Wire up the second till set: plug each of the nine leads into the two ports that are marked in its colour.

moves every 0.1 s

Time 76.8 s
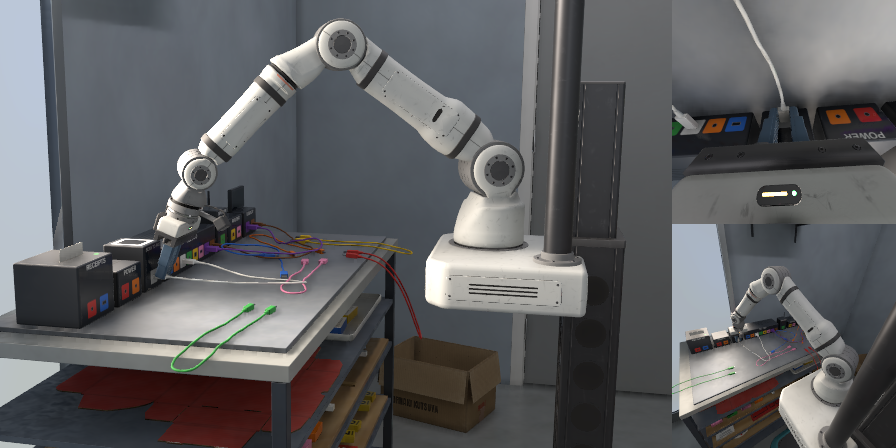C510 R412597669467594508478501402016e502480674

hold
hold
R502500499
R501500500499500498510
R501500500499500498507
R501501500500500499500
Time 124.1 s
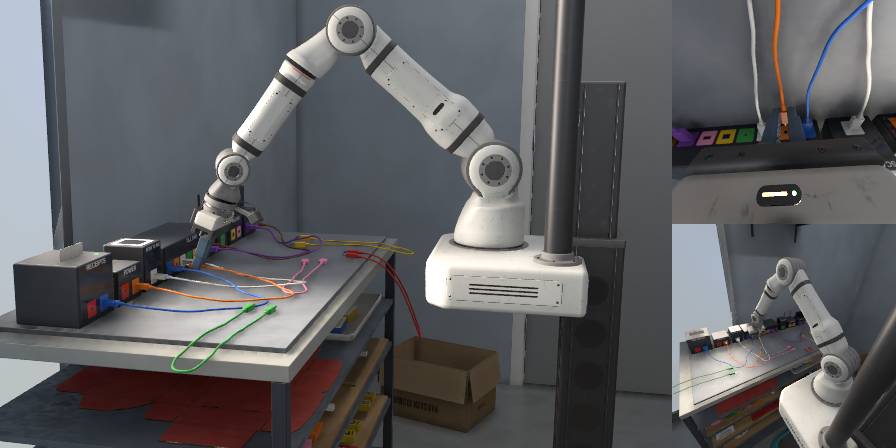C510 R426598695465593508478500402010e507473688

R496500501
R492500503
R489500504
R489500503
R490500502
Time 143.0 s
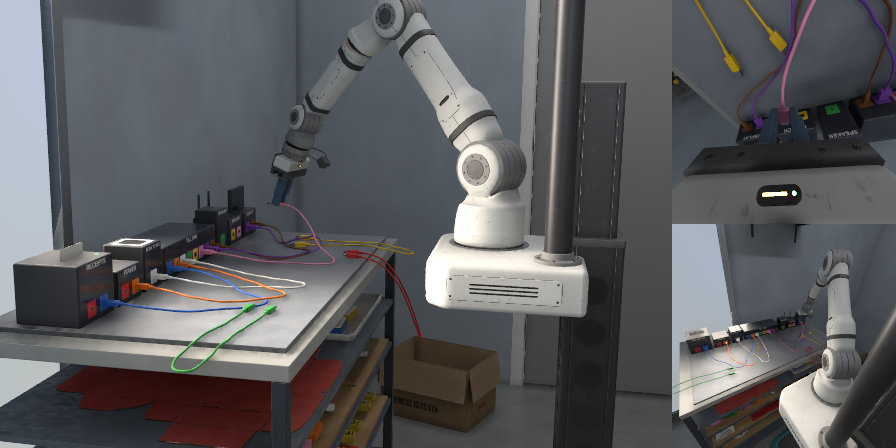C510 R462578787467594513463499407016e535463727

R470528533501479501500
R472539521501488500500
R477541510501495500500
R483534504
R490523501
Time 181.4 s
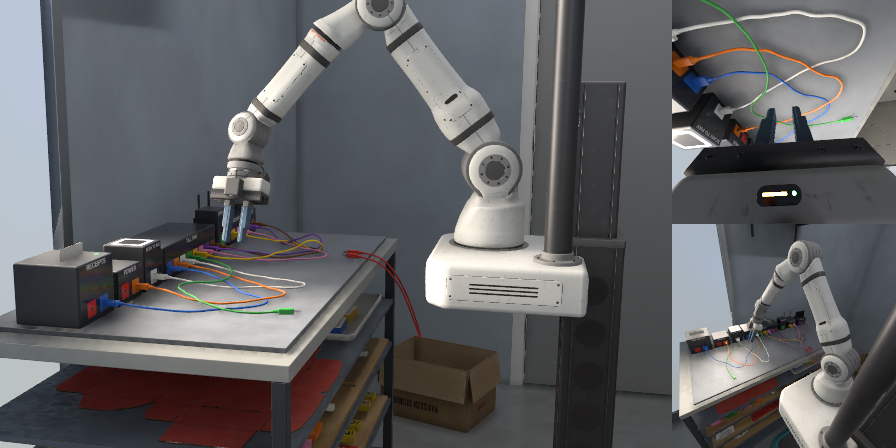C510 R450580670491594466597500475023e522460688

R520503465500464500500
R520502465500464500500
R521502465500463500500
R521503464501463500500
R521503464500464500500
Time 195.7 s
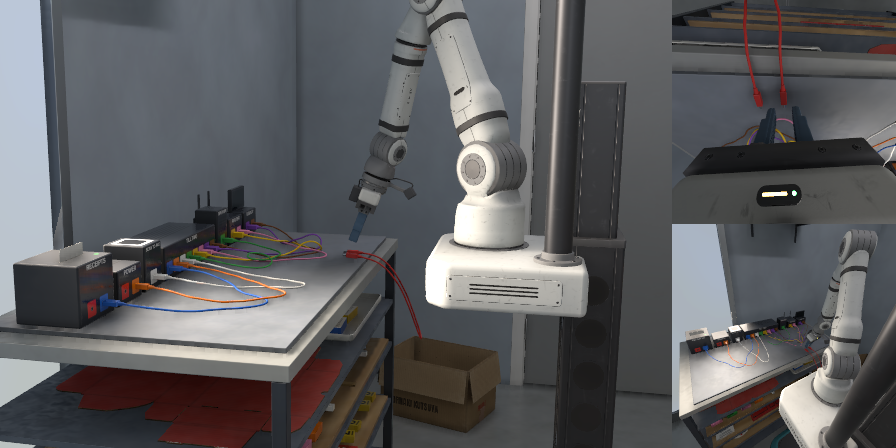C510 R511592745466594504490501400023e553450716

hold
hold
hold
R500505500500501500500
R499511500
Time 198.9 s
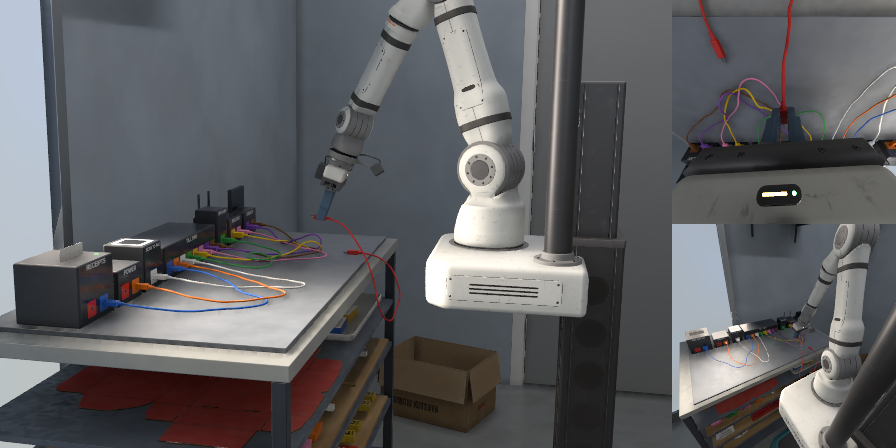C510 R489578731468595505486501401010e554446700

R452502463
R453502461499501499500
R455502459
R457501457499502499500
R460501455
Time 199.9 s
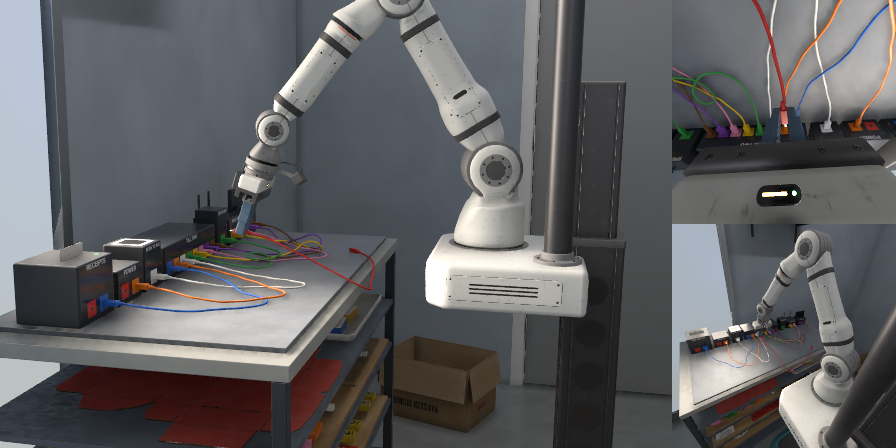C510 R449578687471595506481500402010e530455684

R473498446
R474498446499501500500
R475498446
R475498446
R475498446500501499500
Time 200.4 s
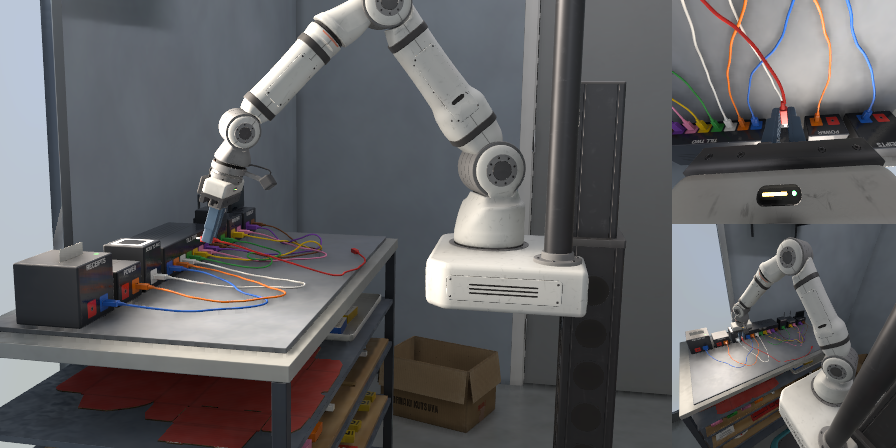C510 R436577660471596506480500402010e522461672

R475497446
R473503449
R471510453499500500500
R470525466
R470539482
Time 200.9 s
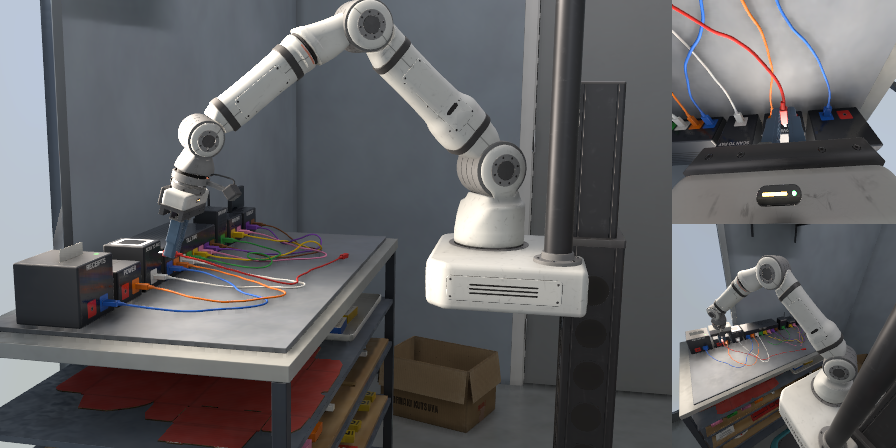C510 R422581636473596507479501402010e511474659

R475543497
R481537503
R488524504
R494514502
R497506501500501500500
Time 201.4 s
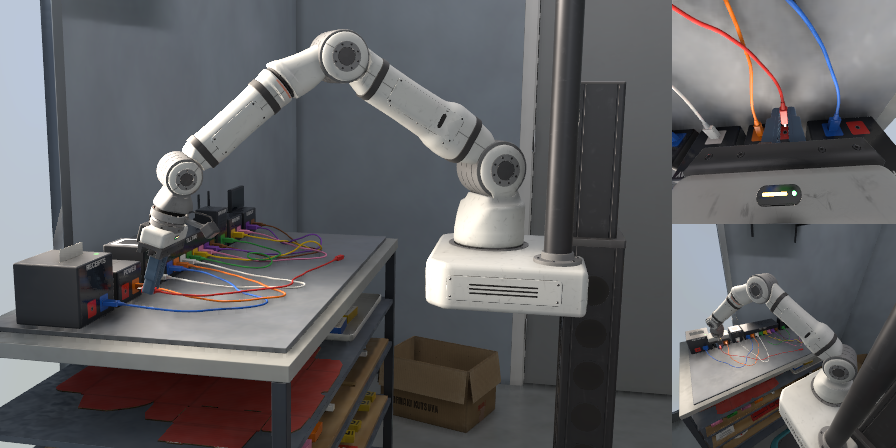C510 R413597636473596506479500402010e501487657

R499503501
hold
R500500500
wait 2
R496500501
R492499503
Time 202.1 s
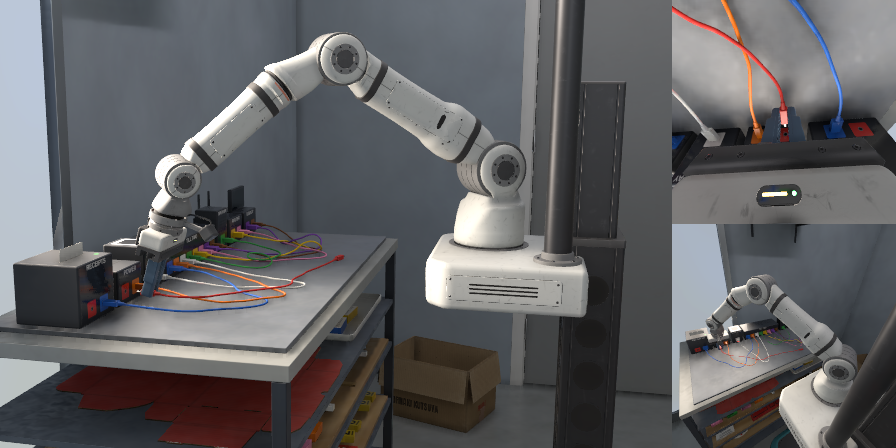C510 R412598636473596507478500402010e500488657

R489499504
R489500504
R489500503
R489500503
R489499502500500501500
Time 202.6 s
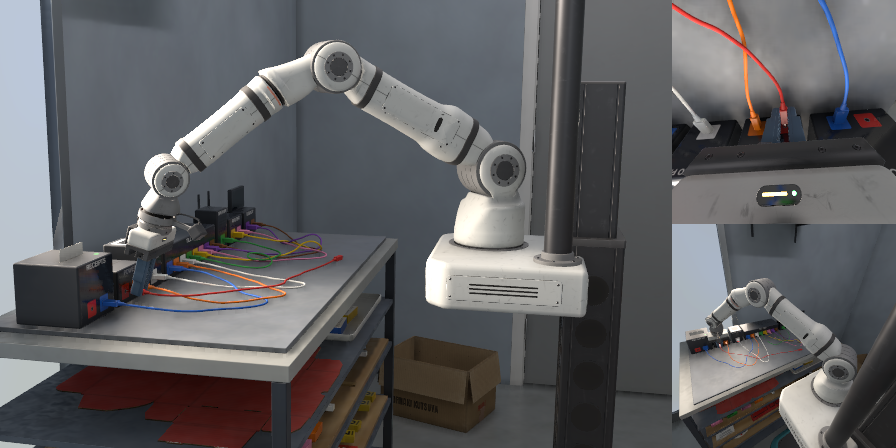C510 R407598638473596506478500402010e497492658

R489500502500500502500
R488499503500500503500
R487498503501500504500
hold
hold
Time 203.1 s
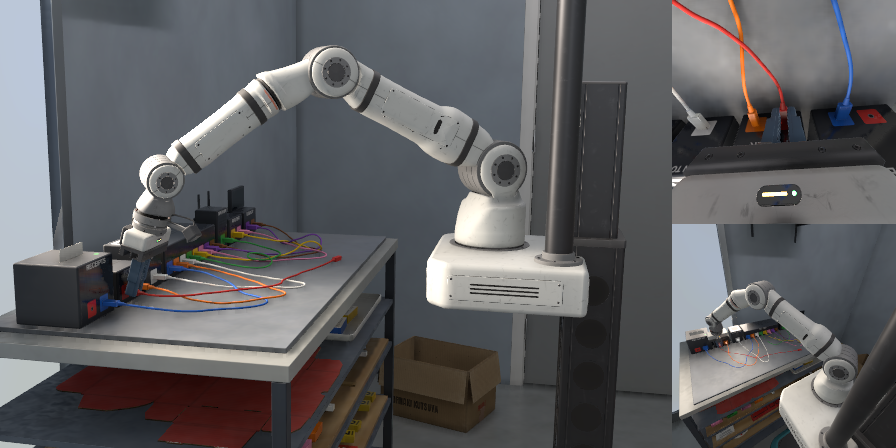C510 R405598638473596507478501402010e496494658

R491499502500500503500
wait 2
R494498501
R497498501500500502500
R499498500500500501500
R501498500
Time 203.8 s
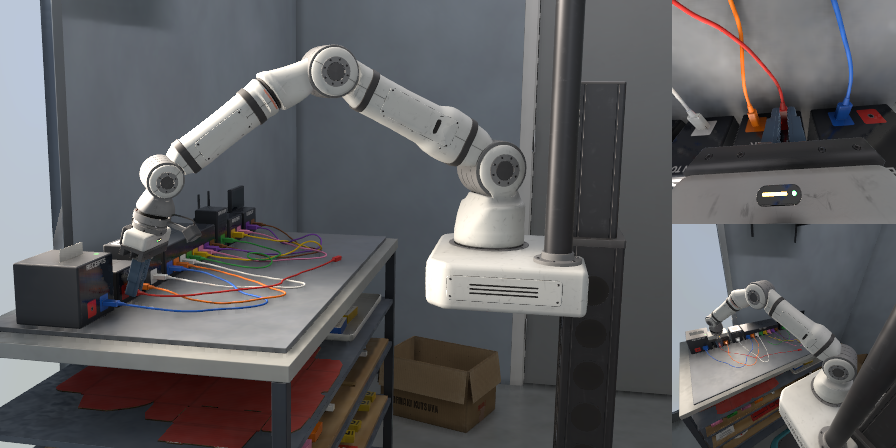C510 R405598638473596507478501402010e496493658

R502498500
R503498499500500500500
hold
hold
R501498500
R500498500500500500510
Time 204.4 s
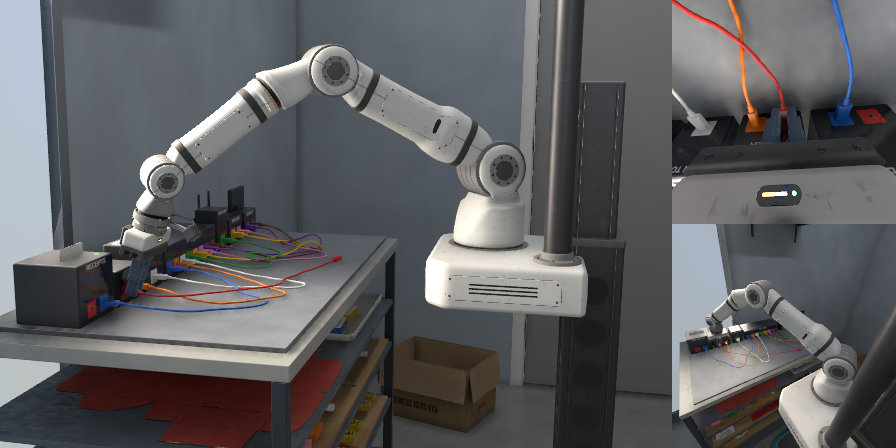C510 R405598638473596507478501402010e497493658

R500498500500500500507
hold
hold
hold
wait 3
R501493500
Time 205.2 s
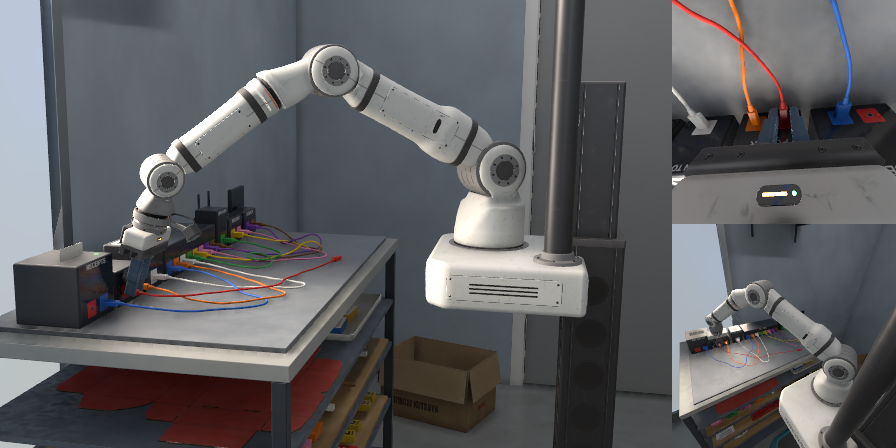C510 R405598638472596507478501402017e497493658

R502485500
R504470499
R508459500500501500500
R515454507500505500500
R524460518500510500506
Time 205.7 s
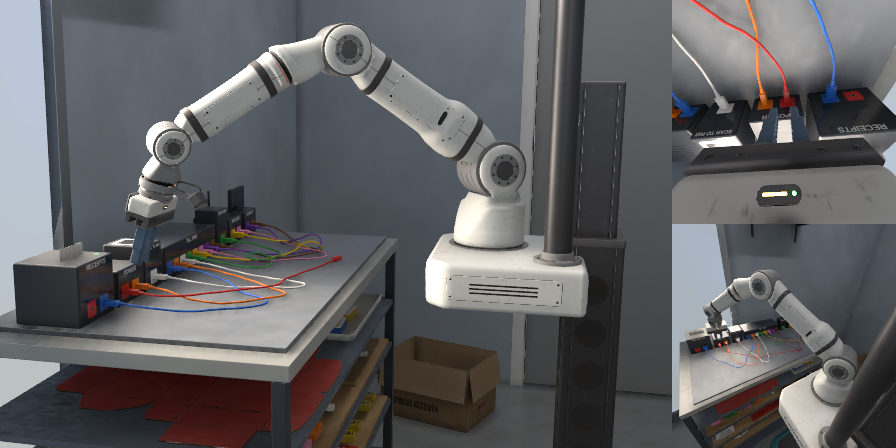C510 R409581640472596508474500403017e503483660

R533477531500517500500
R539493540500522500500
R542502544500525500500
R542503545500525501500
R543503545501525501500
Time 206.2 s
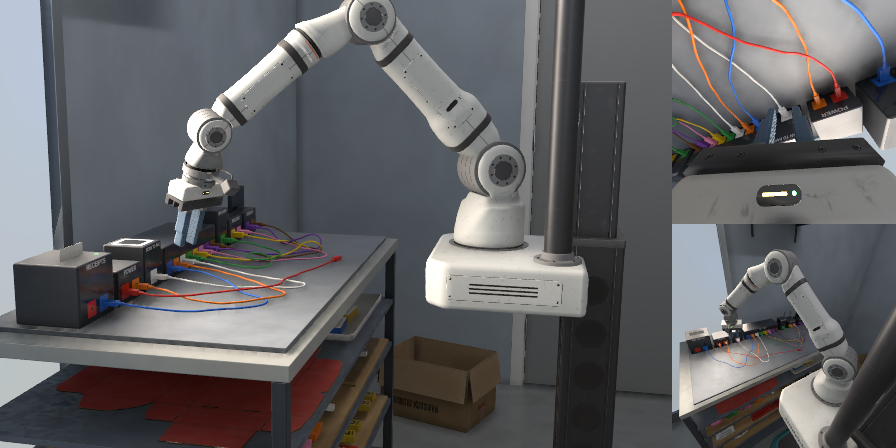C510 R429578660476595518440499420023e514468667

R543504545501525500500
R542504544501525500500
R542504544501525500500
R542503545501525500500
R542503545501526500500
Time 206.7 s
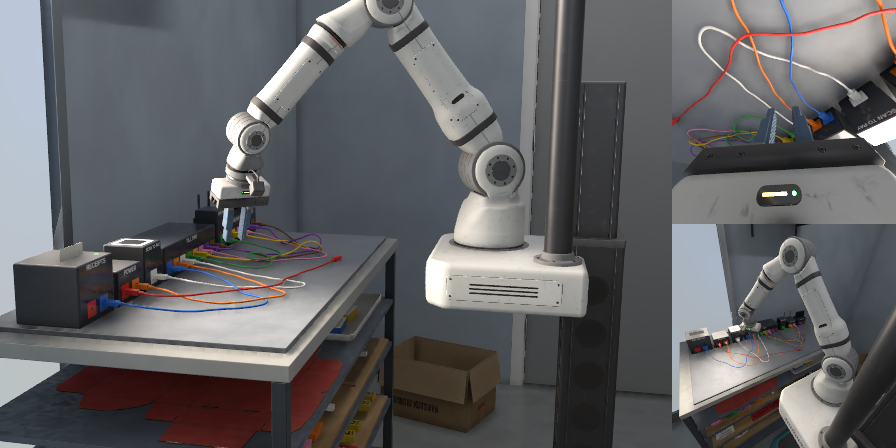C510 R450580682485595528412500453023e524459675

R542503545501526500500
R543503544501525500500
R543503544501525499500
R542503544501525499500
R542504544501525500500
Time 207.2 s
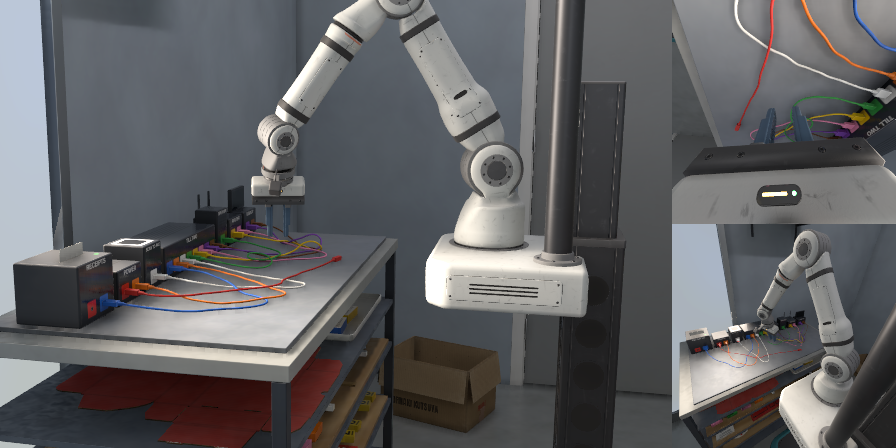C510 R471581704499595532400500496023e531454684

R543504544501525500500
R543503545501525500500
R542503545501525499500
R542504544501524499500
R540506542501523499500
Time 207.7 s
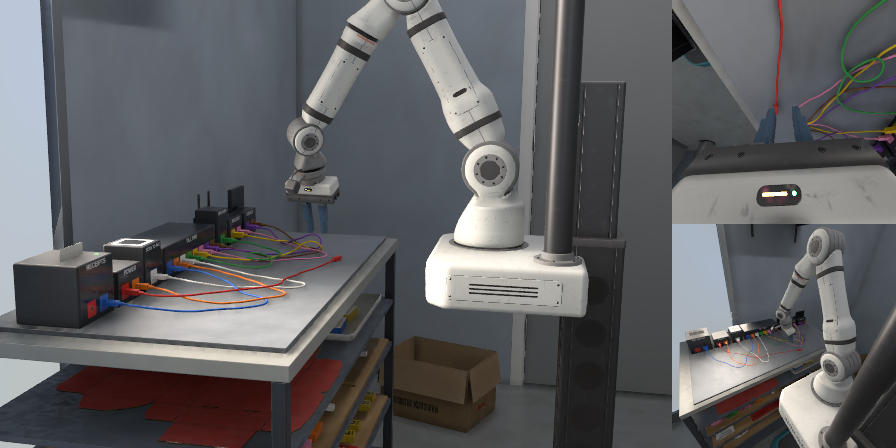C510 R493583726513594531407500538023e537452694

R532514533501519500500
R521522522501513499500
R510522511501506499500
R503515504
R501508501500500500500
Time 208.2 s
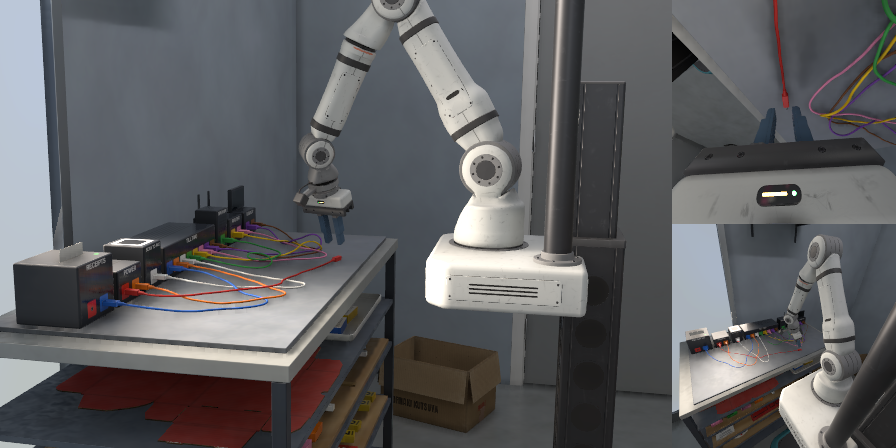C510 R501592734518594529415501552023e533455702

R500504500
hold
hold
hold
R501504503
R502510507500499500500
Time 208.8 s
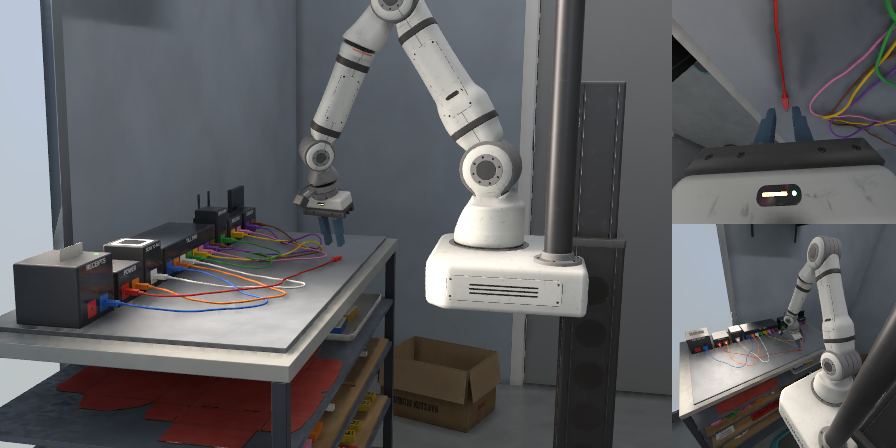C510 R501593735518594529415501552023e531456702

R502518507
R501524505
R500522502
R500515501
R500506501
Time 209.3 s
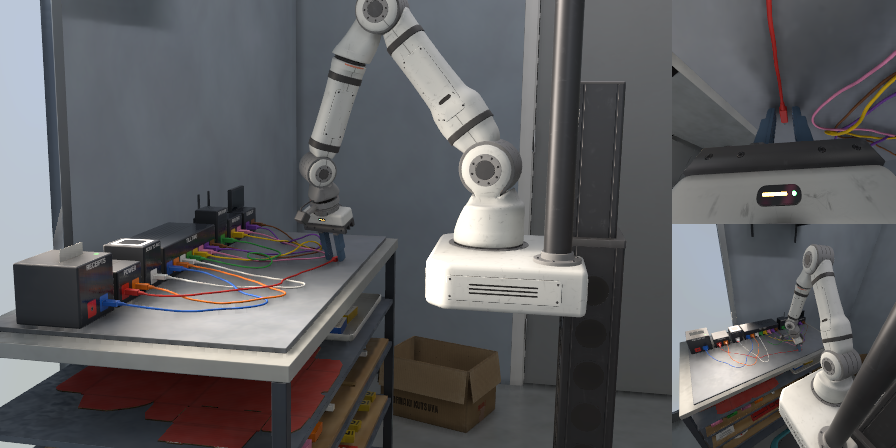C510 R501602737518594529414501551023e524461706

hold
hold
R500502500500500500477
hold
hold
hold
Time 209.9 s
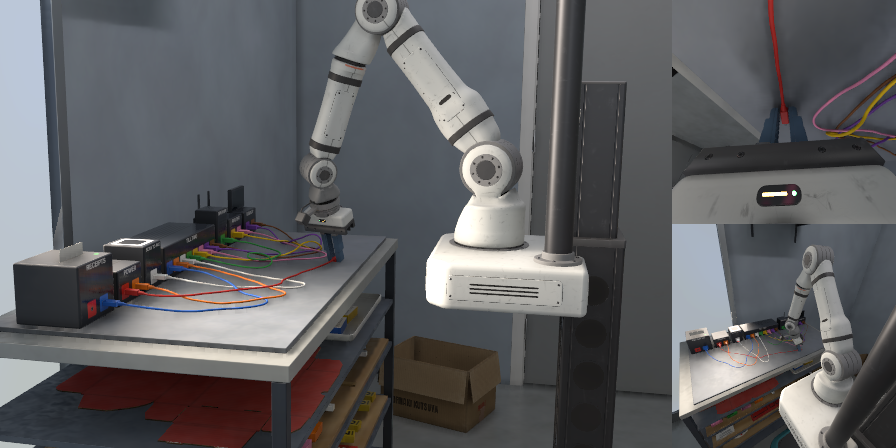C510 R501602737518594529414501551011e524462706

hold
R500502501
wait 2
R500495501
R500487501
R500471501
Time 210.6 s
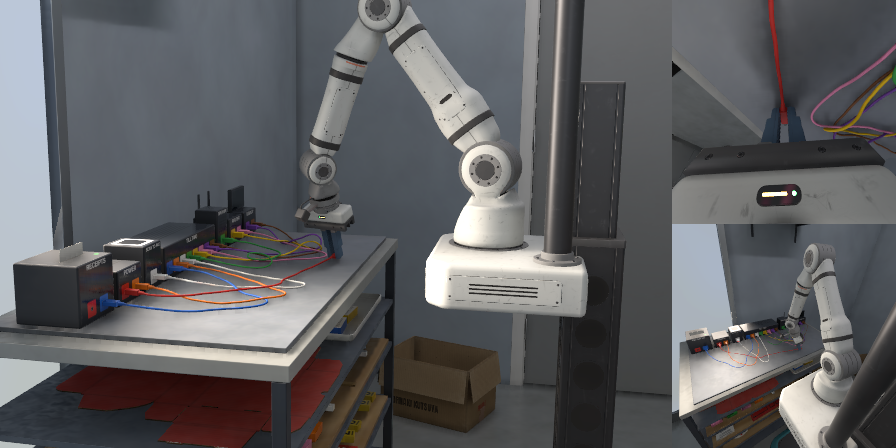C510 R501599737518594529414501551010e526460706

R501458500
R500447497500499500500
R498447491500498500500
R491461473500494500500
R486480456500490500500
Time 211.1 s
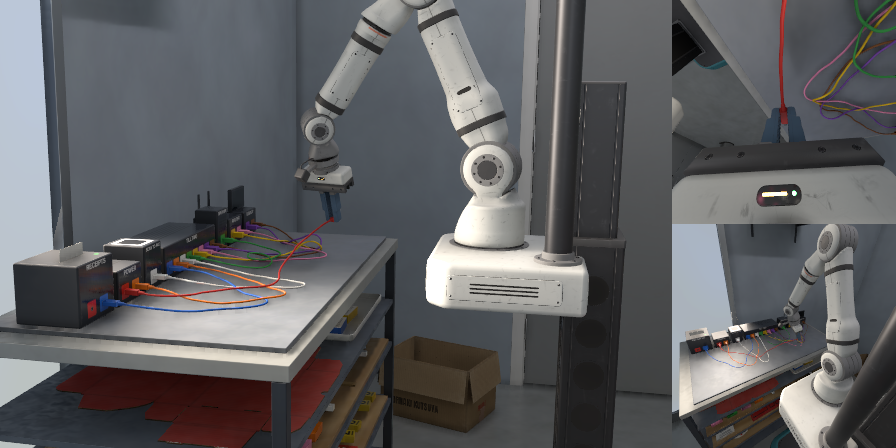C510 R499577730516594530411500546010e544449697

R482495445500488499500
R481500442500487500500
R482502442500487500500
R482502441499487500500
R481503441499487500500
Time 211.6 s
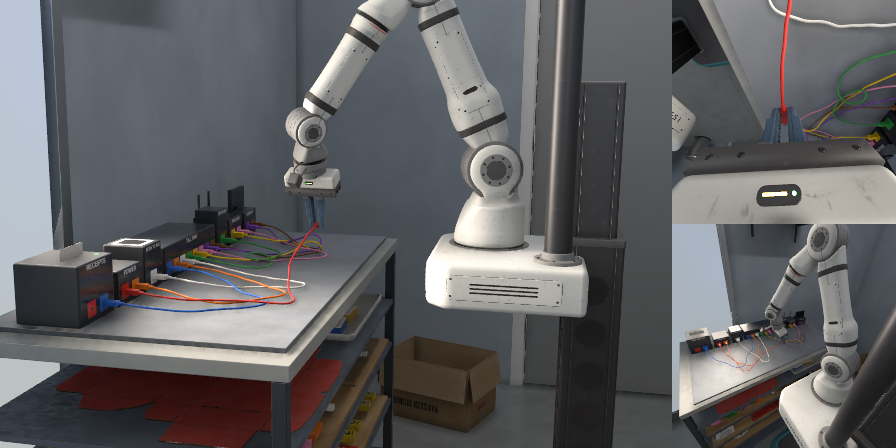C510 R490577702509594534403500526010e543449685

R481503441499487500500
R482503442500487500500
R482502442500487500500
R481503442499487500500
R481502442499487500500
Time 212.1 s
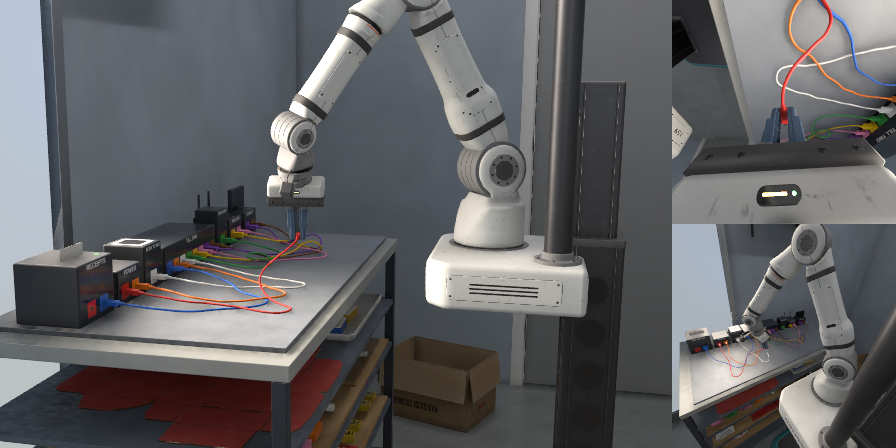C510 R480578673502594535400500503010e538452672

R481502442499487500500
R482502442500486500500
R482502442500486500500
R482502442500487500500
R480501443499487500500
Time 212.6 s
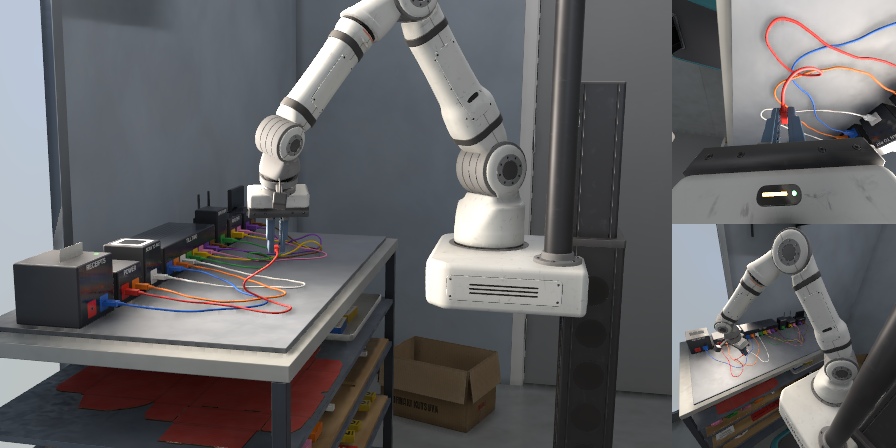C510 R471579644494593535402501480010e533457658

R478501444499485500500
R473501447500482500500
R468500450500479501500
R461499455500476501500
R455498461500473501500
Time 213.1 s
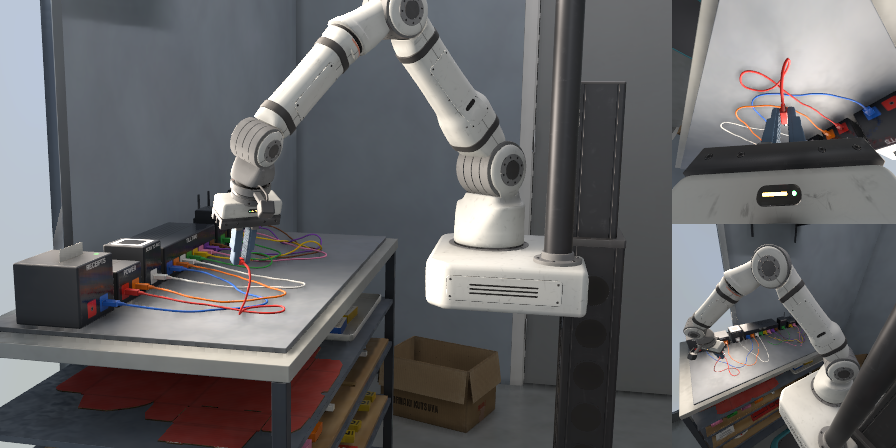C510 R455579619482593531415501448010e527466645

R450498468500470500500
R446497473500468501500
R443496478500467501500
R442496481500467501500
R442503484500468501500
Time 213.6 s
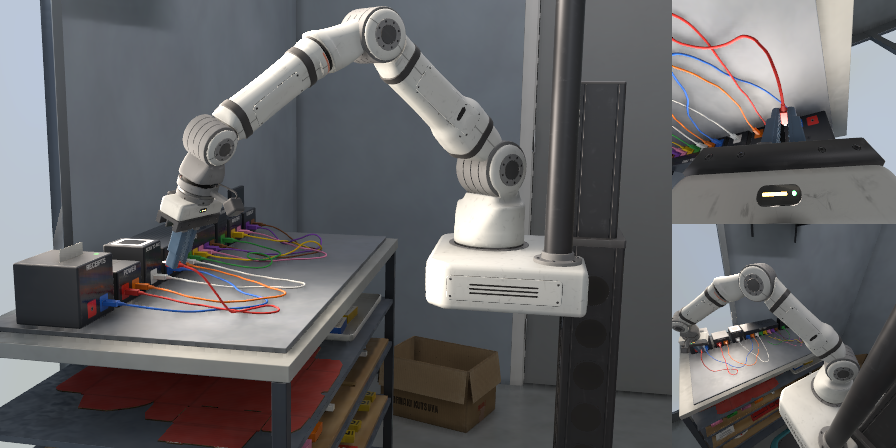C510 R428577606469593517455501411010e516477641

R444512488499472501500
R453527494500480501500
R462539500500489501500
R473541503
R481534504
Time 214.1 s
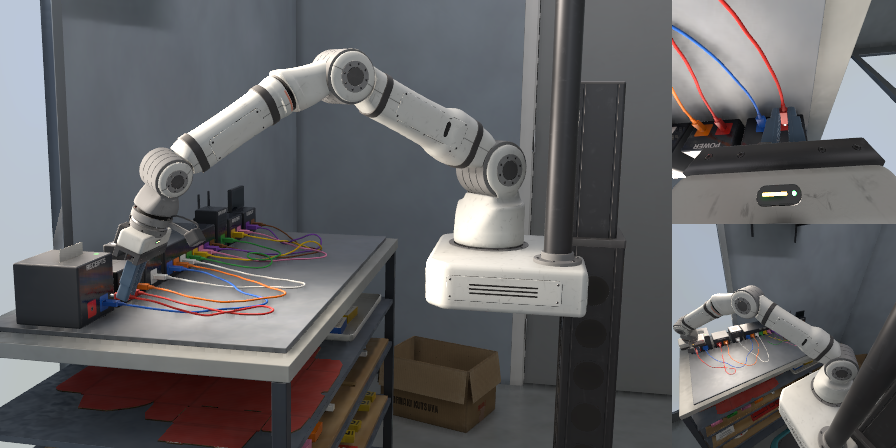C510 R408593604465593509478501402010e503496640

R489522503
R495513503
R497505502
R499503501
hold
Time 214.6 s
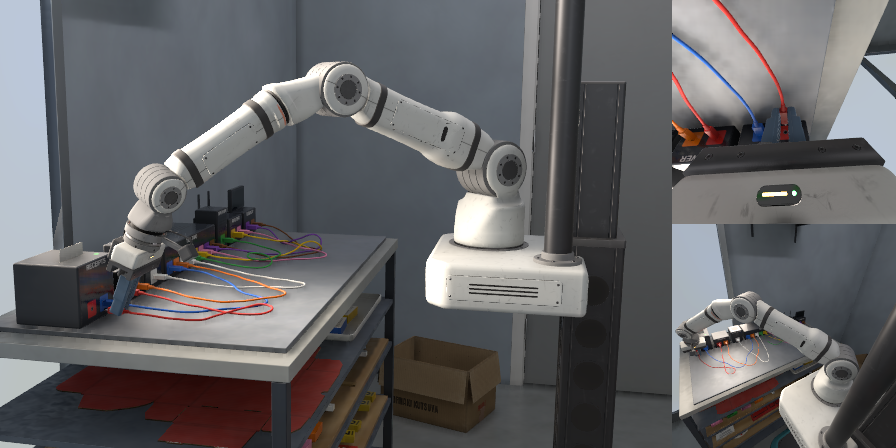C510 R406598605465593509478501402010e500501640

hold
hold
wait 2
R496499502
R492498503500499500500
R489499504
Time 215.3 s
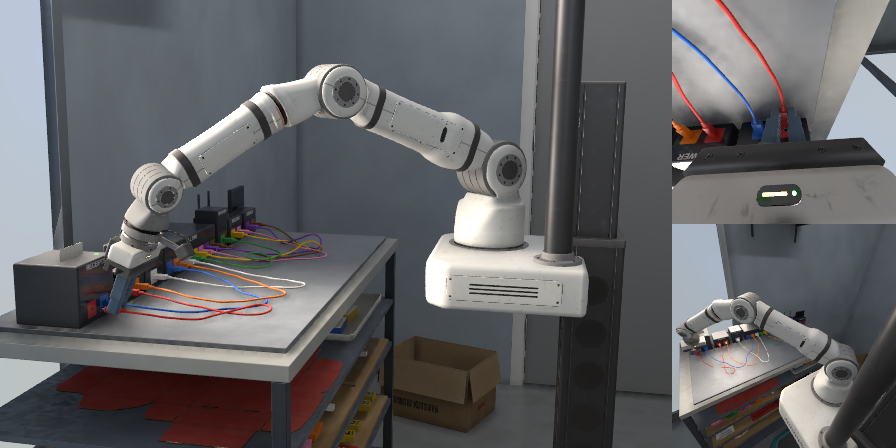C510 R404597606465593508479501402010e499502640

R489500503
R489500503
R490499503
R490499503500500501500
R489500502500500502500
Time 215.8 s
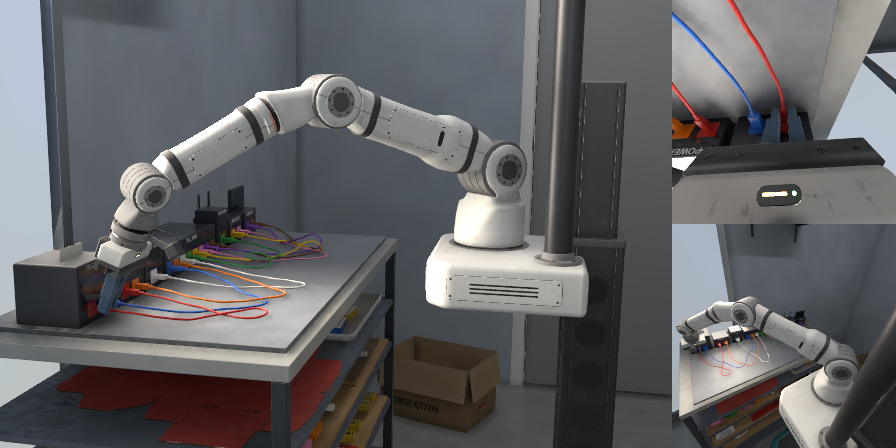C510 R400598607465593508479501402010e497507641

R487499503500500503500
R488499503500500503500
R491499503
hold
hold
R494498502
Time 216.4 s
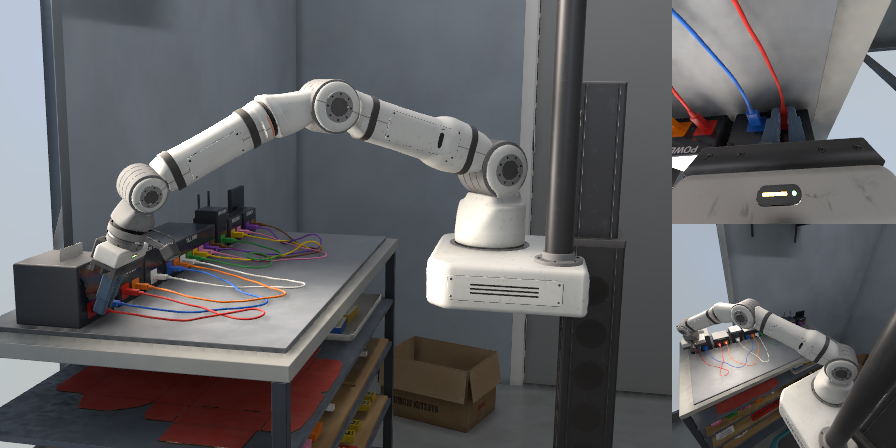C510 R398598607465593508479501402010e496509642

R497498501500500502500
R499498501500500501500
R501498500
R502498500
R503498500500500500500
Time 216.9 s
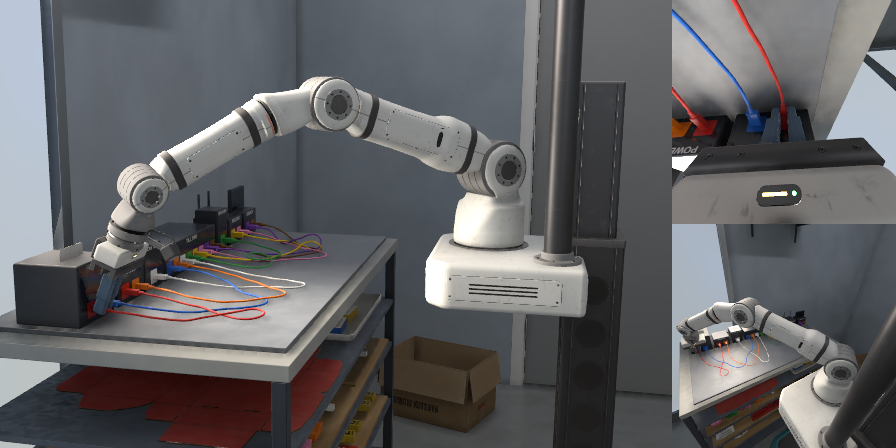C510 R398598607464593508479500402010e496508642

hold
hold
R501498500
R500498500500501500510
R500498500500501500507
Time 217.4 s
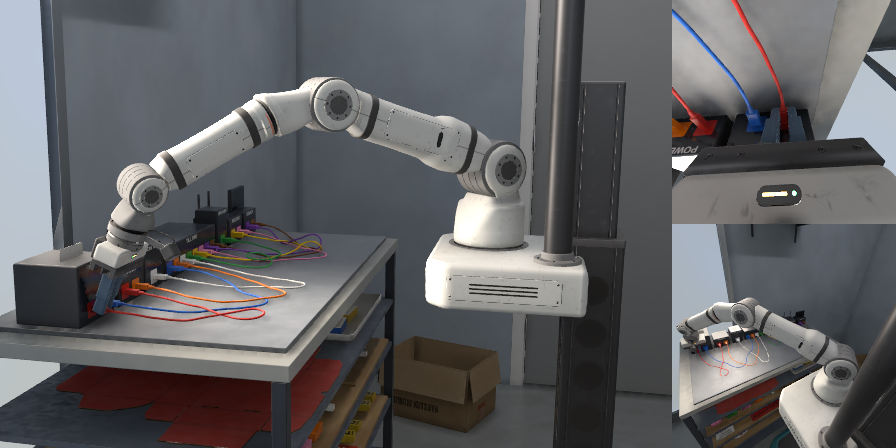C510 R398598607464593508478500402016e496508642

hold
hold
hold
hold
R502494500
R505486500
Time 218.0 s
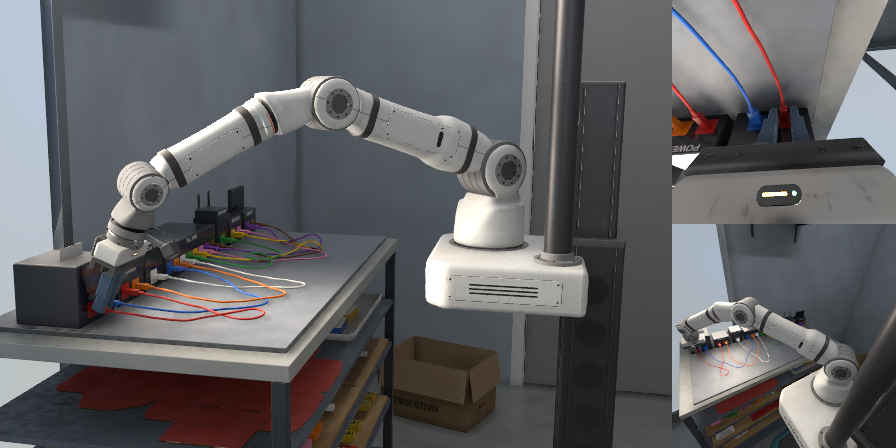C510 R398596607465593508478500402017e496508642

R512471501
R520462503500500500523
R532459509500500501500
R542464515501500502500
R549469520501500503500
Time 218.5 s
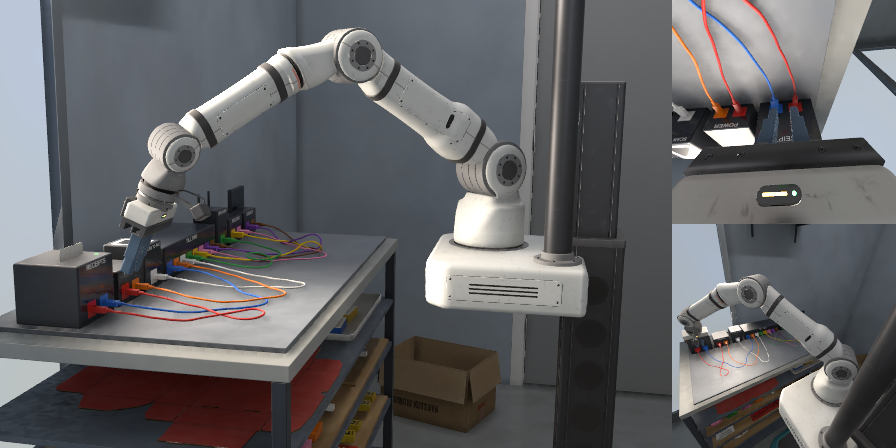C510 R413579611462592508478500402017e506486645

R551473522
R552475523501500502500
R552475523501500502500
R552474522501500502500
R552474523501500502500
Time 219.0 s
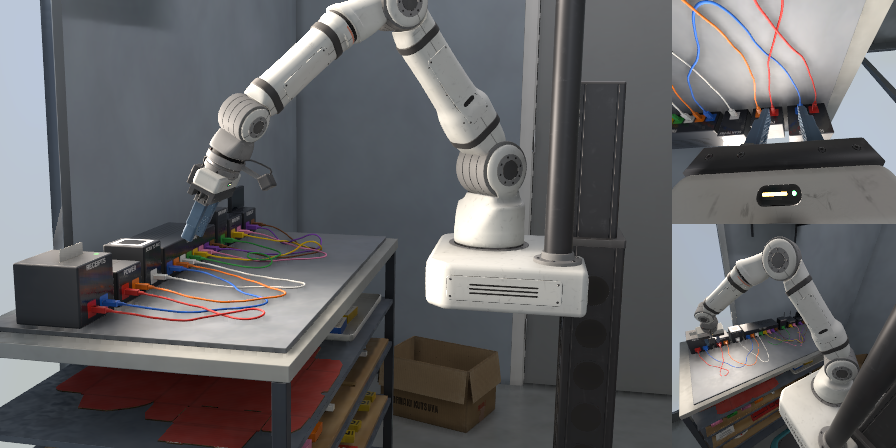C510 R439566622458590509479500402040e527462654

R551475523501500502500
R550476522501500502500
R544478519501500502500
R536483516501501502500
R524489511
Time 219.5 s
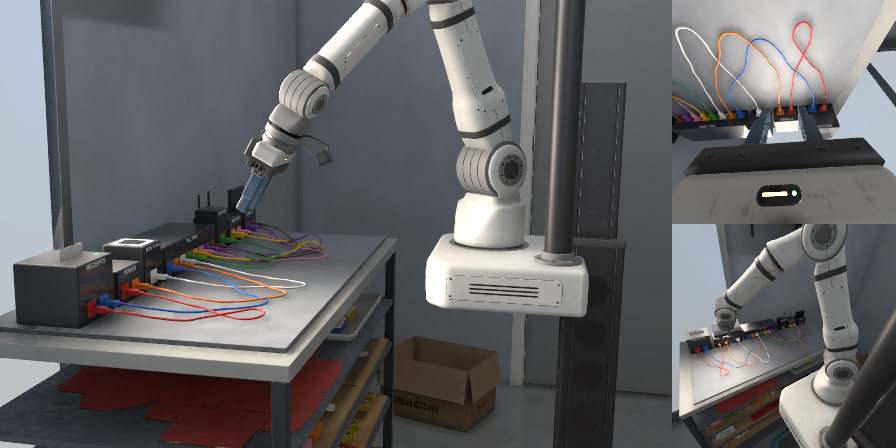C510 R461556632454588510478500402040e549448665

R513494506
R506497503
R502498501500500500500
hold
hold
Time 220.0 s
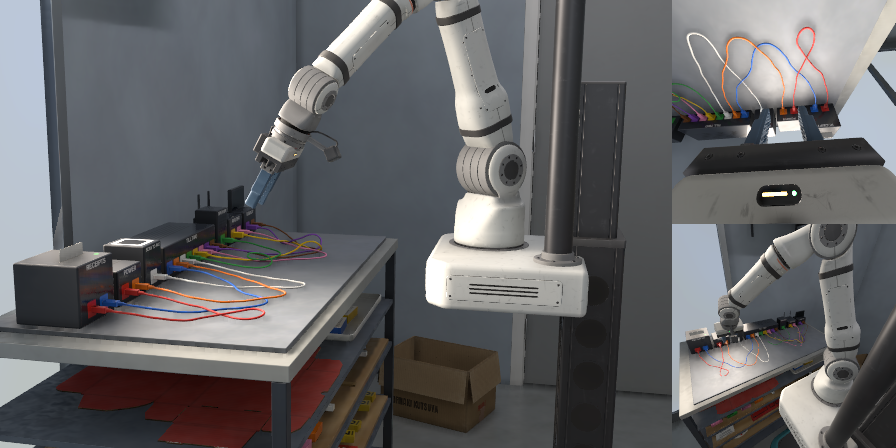C510 R463554633454588510478500402040e553447667

R500500500
hold
hold
hold
hold
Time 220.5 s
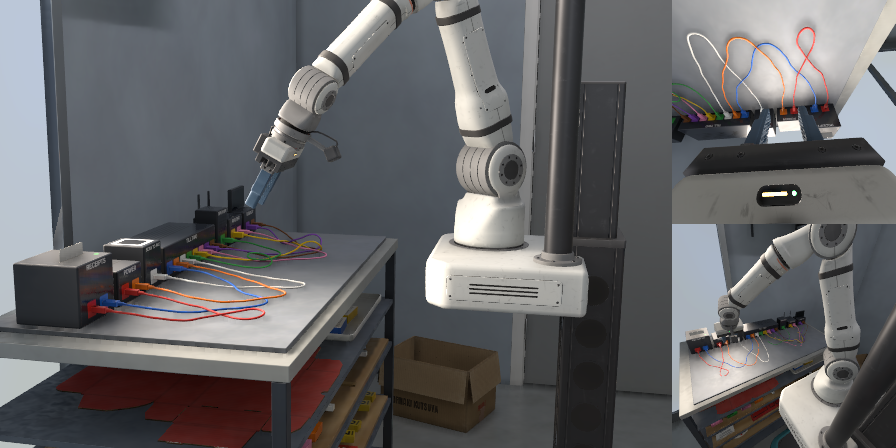C510 R463554633454588510478500402040e553447667

hold
hold
hold
hold
hold
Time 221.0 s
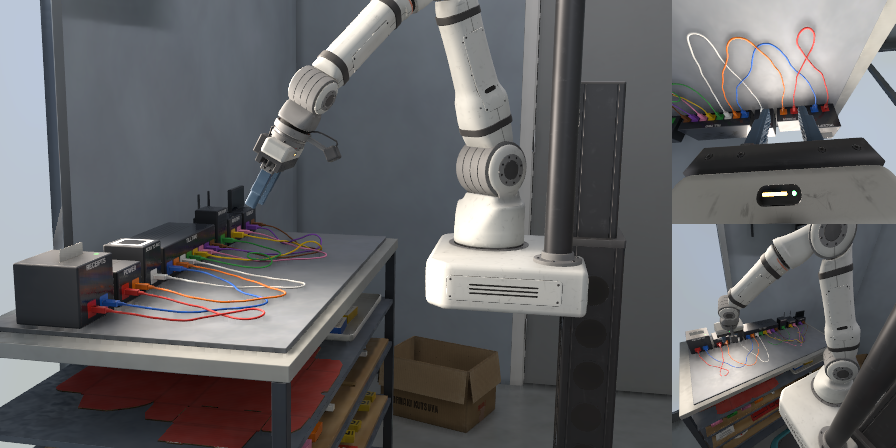C510 R463554633454588510478500402040e553447667

done
